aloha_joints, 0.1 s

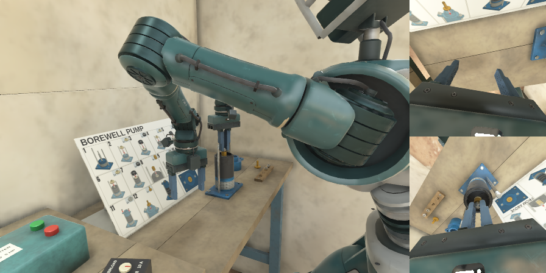R joints 94 39 -88 105 -87 94 96, 445 -148 169, 1 -1 -100, 50 86 0, 12. L joints 115 22 -128 103 -71 59 45, 439 94 99, 1 -1 -100, -39 -92 0, 82. Torso joints 324. Base. Camera 37 639 410, 52 -83 -22, -85 -52 -3
[2.014, 0.384, -2.231, 1.800, -1.235, 1.032, 0.790, 0.74, 1.637, 0.687, -1.532, 1.833, -1.516, 1.642, 1.676, 0.11, 0.324, 0.000, 0.000, 0.000]

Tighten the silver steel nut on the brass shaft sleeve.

[2.015, 0.384, -2.230, 1.800, -1.234, 1.034, 0.790, 0.74, 1.640, 0.687, -1.535, 1.832, -1.516, 1.644, 2.163, 0.00, 0.323, 0.000, 0.000, 0.000]
